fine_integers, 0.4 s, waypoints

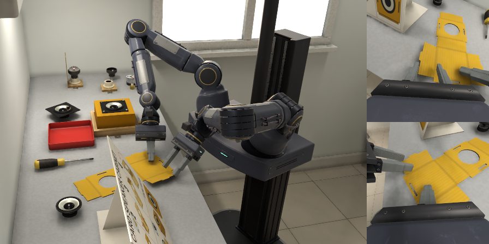R 422 -60 18, 37 65 -67, 87 -49 1, 0. L 409 48 31, 72 1 -69, 8 -99 6, 46. Base. Camera 1112 1029 854, -53 -70 -47, -81 58 5
42215,-6030,1791,-21994,-12887,-9848,0,40901,4775,3115,28600,1547,12207,4606,0,0,0

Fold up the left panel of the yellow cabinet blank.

42200,-6163,1041,-22147,-12877,-9660,46,40905,4738,3668,28455,1482,12175,4490,-1,-12,-3
